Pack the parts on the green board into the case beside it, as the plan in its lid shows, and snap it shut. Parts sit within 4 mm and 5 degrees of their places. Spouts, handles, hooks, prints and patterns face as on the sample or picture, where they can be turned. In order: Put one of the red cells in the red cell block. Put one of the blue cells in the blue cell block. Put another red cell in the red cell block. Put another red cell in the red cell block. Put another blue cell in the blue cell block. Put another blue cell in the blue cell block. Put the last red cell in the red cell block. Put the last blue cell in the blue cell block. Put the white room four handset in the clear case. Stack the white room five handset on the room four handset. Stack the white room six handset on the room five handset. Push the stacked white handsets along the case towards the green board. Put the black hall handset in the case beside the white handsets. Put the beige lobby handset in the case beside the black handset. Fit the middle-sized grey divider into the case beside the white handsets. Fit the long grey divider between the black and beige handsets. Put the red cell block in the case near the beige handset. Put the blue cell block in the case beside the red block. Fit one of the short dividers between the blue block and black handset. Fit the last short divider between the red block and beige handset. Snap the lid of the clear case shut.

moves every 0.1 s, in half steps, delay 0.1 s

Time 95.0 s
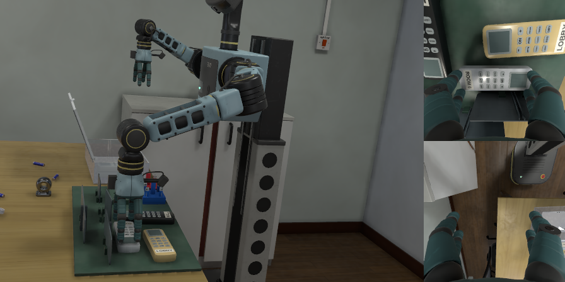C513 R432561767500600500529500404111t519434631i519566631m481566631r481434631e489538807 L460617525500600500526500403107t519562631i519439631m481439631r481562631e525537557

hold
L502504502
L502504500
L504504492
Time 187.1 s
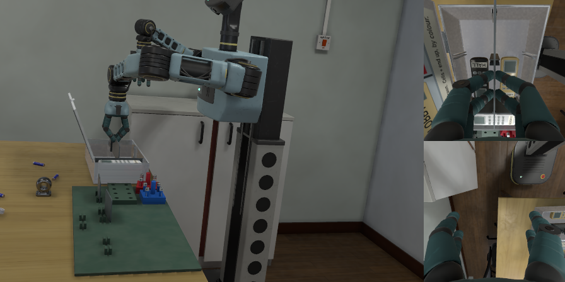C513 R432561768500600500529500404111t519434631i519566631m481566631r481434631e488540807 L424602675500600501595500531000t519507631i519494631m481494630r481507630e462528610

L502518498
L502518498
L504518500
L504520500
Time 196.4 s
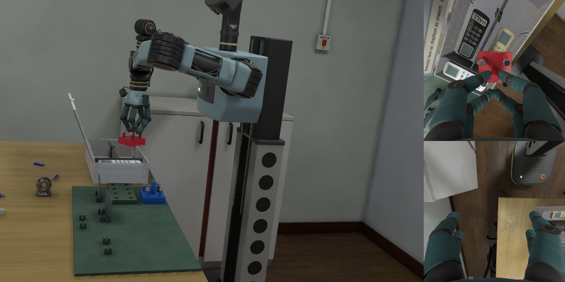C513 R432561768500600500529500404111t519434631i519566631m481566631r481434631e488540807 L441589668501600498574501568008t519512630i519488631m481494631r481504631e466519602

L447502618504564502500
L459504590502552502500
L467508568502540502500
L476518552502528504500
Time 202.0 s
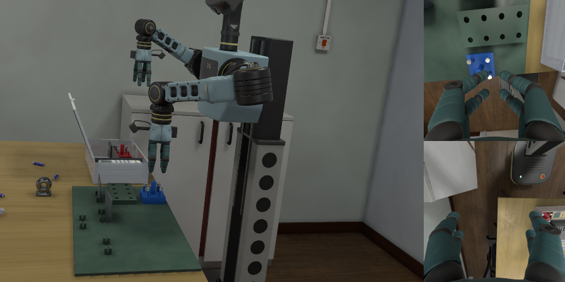C513 R432561768500600500529500404111t519434631i519566631m481566631r481434631e488539807 L471603601499600501477499597017t519517631i519483631m481483631r481516631e533532557

L514522470
hold
hold
hold
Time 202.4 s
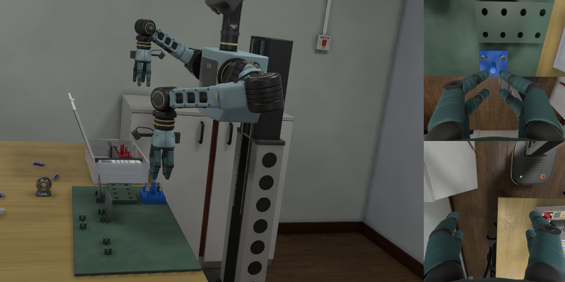C513 R432561768500600500529500404111t519434631i519566631m481566631r481434631e488539807 L473606597500600501473500596017t519517631i519483631m481483631r481516631e536534558

hold
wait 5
L502512502
L502526504500500502500
L502536504
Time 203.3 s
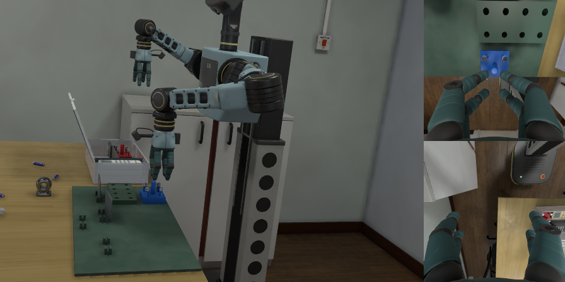C513 R432561768500600500529500404111t519434631i519566631m481566631r481434631e488539807 L473606597500600500473500596017t519517631i519483631m481483631r481516631e536534557

L502538502
L502528500
hold
hold
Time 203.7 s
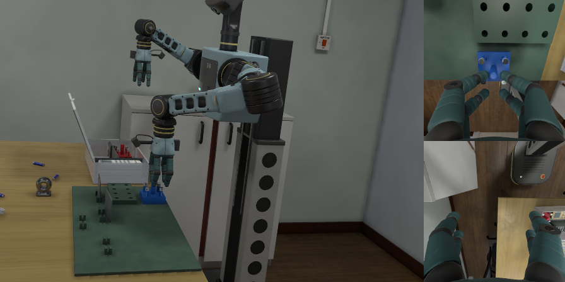C513 R432561768500600500529500404111t519434631i519566631m481566631r481434631e488539807 L473612597500600500473500596017t519517631i519483631m481483631r481516631e534535557

hold
hold
Lt500496500i500505500m500505500r500495500
hold
Lt500496500i500505500r500495500
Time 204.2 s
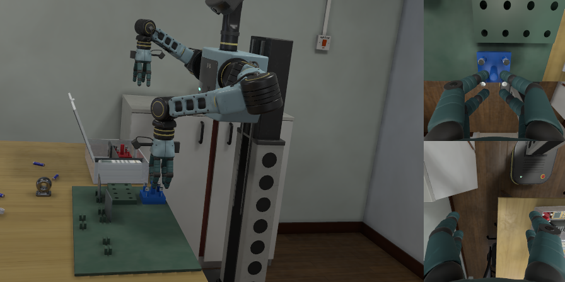C513 R432561768500600500529500404111t519434631i519566631m481566631r481434631e488539807 L473612597500600500473500596013t519515631i519485631m481485631r481514631e534535557

Lt500501500i500501500m500505500r500495500
Lt500501500m500505500r500495500
Li500500499m500505500r500495500
Lm500505500r500495500
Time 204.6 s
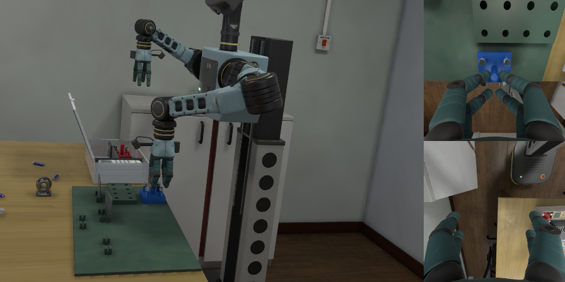C513 R432561768500600500529500404111t519434631i519566631m481566631r481434631e488539807 L473612597500600500473500596012t519515631i519486632m481491631r481509631e534535557

Lt500498500i500504499m500502499r500498499
Lt500494498i500511496m500508496r500492496
Lt500489496i500518493m500514492r500486492
L502496502t500488495i500519492m500516491r500484491
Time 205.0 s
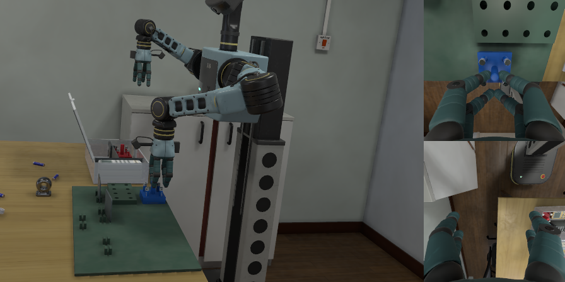C513 R432561768500600500529500404111t519434631i519566631m481566631r481434631e488539807 L473612597500600500473500596009t519513631i519488631m481494630r481506630e534535557

L500474502
L496448506i500517492m500515492
L486418524
L472400542
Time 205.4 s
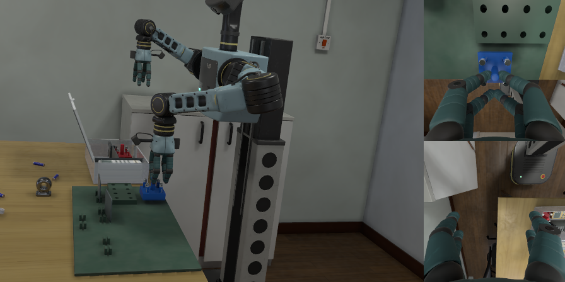C513 R432561768500600500529500404111t519434631i519566631m481566631r481434631e488539807 L472606598499600500473500596008t519513631i519489631m481494630r481505630e535534557

L460406560500508500500e426464499
L453426572500518498500
L445450584500542498500
L437466595500562500500
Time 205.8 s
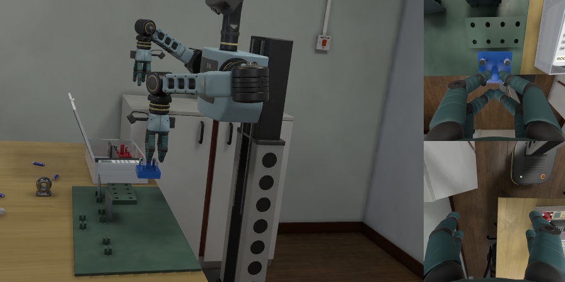C513 R432561768500600500529500404111t519434631i519566631m481566631r481434631e488539807 L465594607500600500480500598008t519513631i519489631m481494630r481505630e522528558

L423480611502576500500
L413488629502578502500e333464565
L405494641502578502500e329468587
L401498649502576502500
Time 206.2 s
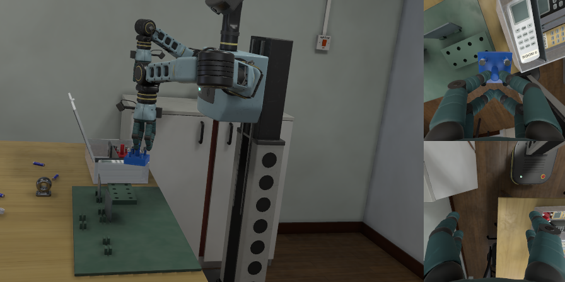C513 R432561768500600500529500404111t519434631i519566631m481566631r481434631e488539807 L452592625500600499519500598008t519513631i519489631m481494630r481505630e498522565

L399500649502574502500
L399500649502572502500
L399500649504572502500
L399500649504572502500
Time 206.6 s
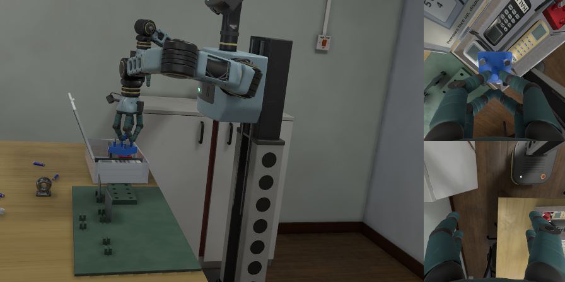C513 R432561768500600500529500404111t519434631i519566631m481566631r481434631e488540807 L437592647501600499554500584008t519513631i519489631m481494630r481505630e476522584

L397500649504574502500
L399498647502572502500
L403500641502570504500
L413498629502564504500
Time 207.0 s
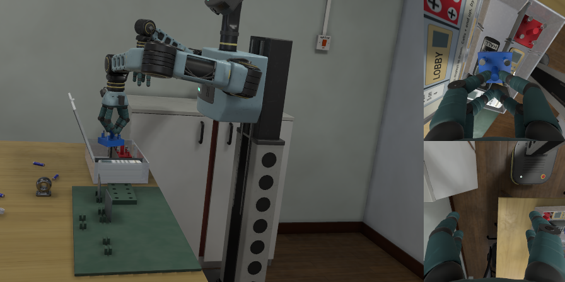C513 R432561768500600500529500404111t519434631i519566631m481566631r481434631e488540807 L421591670502600500581499558008t519513631i519489631m481494630r481505630e463526607

L431500601504556504500
L449502574502544504500
L464512548502530504500
L472520534
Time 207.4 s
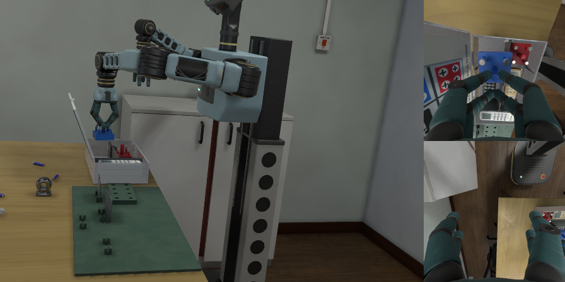C513 R432561768500600500529500404111t519434631i519566631m481566631r481434631e488540807 L412592684501600500594499535008t519513631i519489631m481494630r481505630e460529624

L482520520
hold
hold
hold
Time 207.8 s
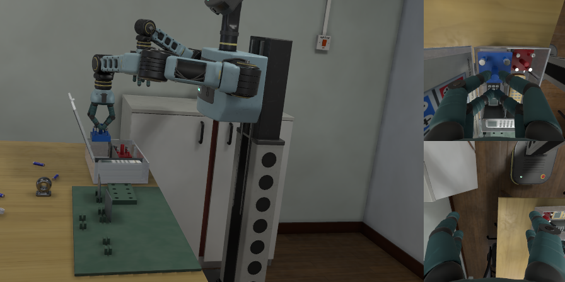C513 R432561768500600500529500404111t519434631i519566631m481566631r481434631e488540807 L409595687500600501595499532008t519513631i519489631m481494630r481505630e460531629

hold
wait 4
L504498496
hold
hold
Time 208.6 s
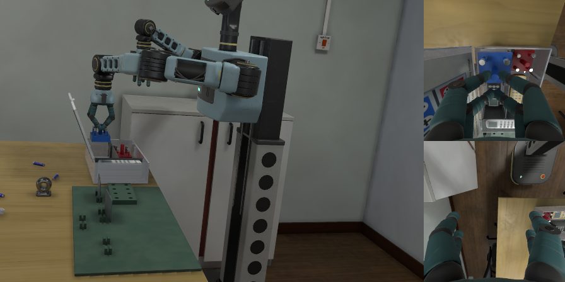C513 R432561768500600500529500404111t519434631i519566631m481566631r481434631e488540807 L409595687500600501595500532008t519513631i519489631m481494630r481505630e460531629

L502498498
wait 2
L502508500498502502500
L502518500498502504500
L502536500
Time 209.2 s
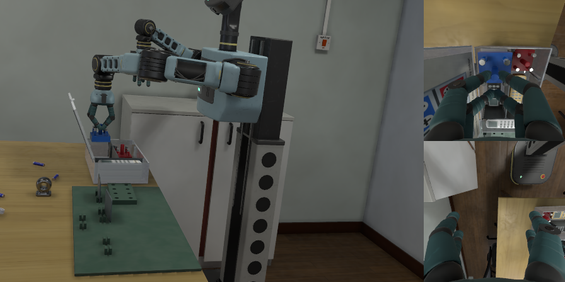C513 R432561768500600500529500404111t519434631i519566631m481566631r481434631e488540807 L409595687500600500595500532008t519513631i519489631m481494630r481505630e460532629

L502550498498502504500
L502562498
L502566498
L502562500
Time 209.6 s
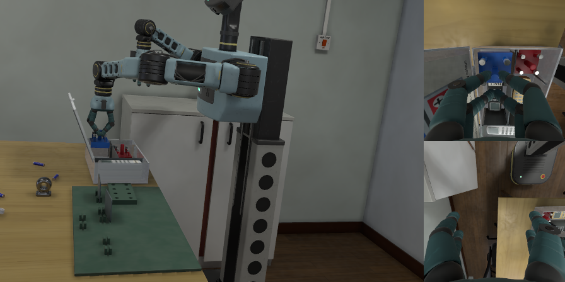C513 R432561768500600500529500404111t519434631i519566631m481566631r481434631e488540807 L409603687498600499595502531008t519513631i519489631m481494630r481505630e460536630

L504556498
L504544498
L504532498
L502518498
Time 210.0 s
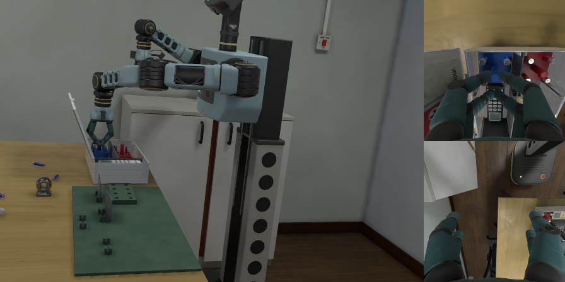C513 R432561768500600500529500404111t519434631i519566631m481566631r481434631e488540807 L409611687498600499595502531008t519513631i519489631m481494630r481505630e460540631

hold
hold
hold
hold
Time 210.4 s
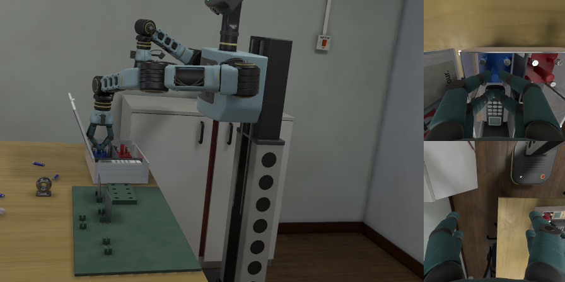C513 R432561768500600500529500404111t519434631i519566631m481566631r481434631e488540807 L409613687498600499595502531008t519513631i519489631m481494630r481505630e460540631

L502500500t500494498i500509497m500508497r500492497
Lt500501500i500501500m500499500r500499500
Lt500502500i500498500m500498500r500502500
L504496498t500504500i500496500m500496500r500504500
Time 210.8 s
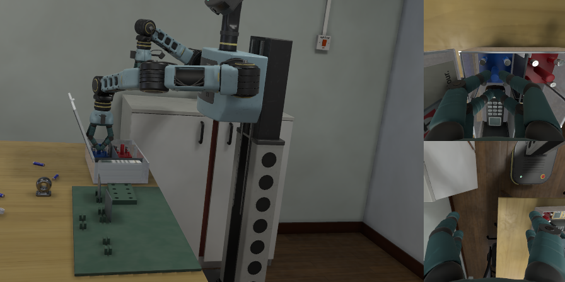C513 R432561768500600500529500404111t519434631i519566631m481566631r481434631e488540807 L409613687498600499595502531011t519515631i519487631m481492631r481506631e460540631

L504474498
L504450496
L508434484t500499500m500494500r500506500
L514432470500496500500t500499500r500506500
